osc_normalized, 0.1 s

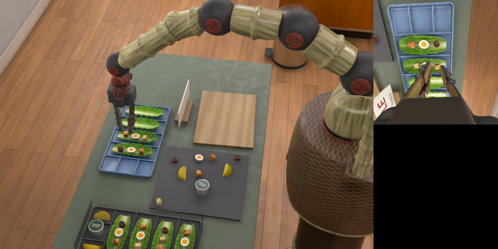R 796 43 933, 0 0 -100, 98 20 0, 26. Base. Camera 47 1314 2316, 27 -67 -69, -93 -37 -1

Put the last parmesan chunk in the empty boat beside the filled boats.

[-0.101, 0.101, 0.037, 0.001, -0.003, 0.024, 0.60, 0.000, 0.000, 0.000]
